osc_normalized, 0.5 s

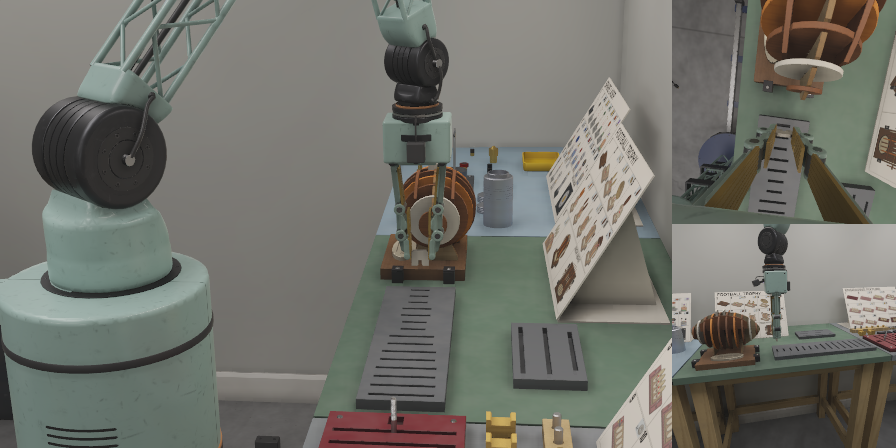R 514 -411 89, 1 -1 -100, -1 -100 1, 31. Base. Camera -1321 -517 700, 95 13 -29, 13 -99 -3

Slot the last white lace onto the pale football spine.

[0.173, -0.020, 0.680, 0.000, 0.000, 0.000, 0.99, 0.000, 0.000, 0.000]
